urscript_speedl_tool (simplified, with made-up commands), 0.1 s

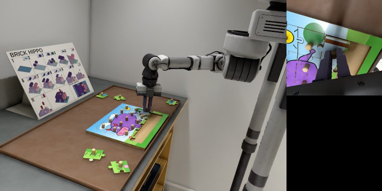R 61 436 991, 1 100 0, 99 -1 13, 11. Base. Camera 482, 4 35 94, 99 -10 0

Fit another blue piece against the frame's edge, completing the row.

speedl(in_tool([0.003, -0.004, 0.020, 0.00, 0.00, 0.00]), a=5)
rq_move(255)
set_base([0.000, 0.000, 0.00])
